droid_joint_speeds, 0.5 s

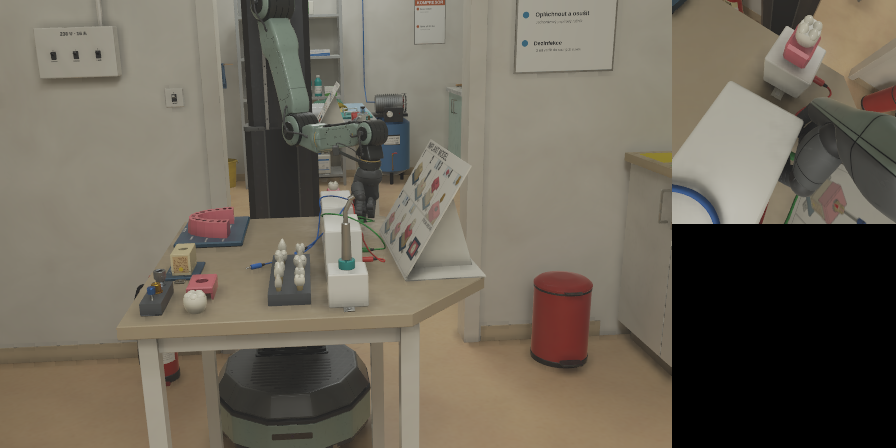R joints -36 13 87 -2 -106 -138, 477 224 34, 54 -15 -83, -84 3 -55, 0, tips 22 42 128, 25 66 131, 8 53 78, -13 51 69. Torso joints 825. Base. Camera 2355 93 550, -96 4 -26, 5 100 -3

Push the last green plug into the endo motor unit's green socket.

[-0.07, 0.09, -0.14, -0.06, -0.03, 0.15, 0.91, -0.002, -0.026, 0.009, -0.006, 0.036, 0.009, 0.000, -0.004, 0.015, 0.000, -0.003, 0.015, 0.000, 0.000, 0.000, 0.000]
